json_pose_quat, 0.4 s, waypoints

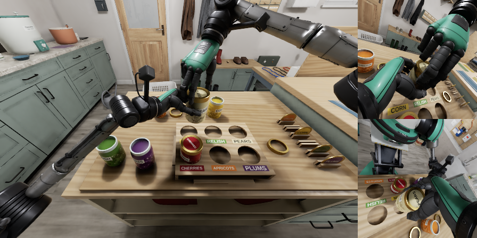R 509 -61 250, 2 -1 -100, -73 68 -2, 83, tips 15 -2 124, 24 95 125, 6 95 125, -10 40 66, -21 39 60. L 509 -55 202, 2 -92 -39, -100 -1 -3, 65, tips 15 -8 125, 21 -88 125, 4 -88 125, -13 -86 121, -28 -84 109. Base. Head 0 30. Camera 179 0 435, 75 0 -66, 0 -100 0
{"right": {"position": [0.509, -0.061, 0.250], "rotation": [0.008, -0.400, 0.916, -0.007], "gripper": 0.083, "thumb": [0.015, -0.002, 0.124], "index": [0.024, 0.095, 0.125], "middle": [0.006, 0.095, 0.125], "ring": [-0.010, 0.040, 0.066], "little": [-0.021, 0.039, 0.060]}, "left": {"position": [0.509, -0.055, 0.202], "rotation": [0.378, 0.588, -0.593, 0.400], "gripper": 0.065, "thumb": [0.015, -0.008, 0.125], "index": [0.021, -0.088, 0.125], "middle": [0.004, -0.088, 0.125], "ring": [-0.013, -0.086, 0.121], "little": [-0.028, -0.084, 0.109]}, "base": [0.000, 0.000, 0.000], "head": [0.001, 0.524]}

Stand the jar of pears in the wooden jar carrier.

{"right": {"position": [0.509, -0.060, 0.249], "rotation": [0.003, -0.395, 0.919, -0.011], "gripper": 0.071, "thumb": [0.015, 0.005, 0.124], "index": [0.024, 0.090, 0.125], "middle": [0.006, 0.089, 0.125], "ring": [-0.010, 0.040, 0.065]}, "left": {"gripper": 0.051, "thumb": [0.017, -0.041, 0.120], "index": [0.020, -0.070, 0.124], "middle": [0.004, -0.078, 0.124], "ring": [-0.012, -0.082, 0.122]}}
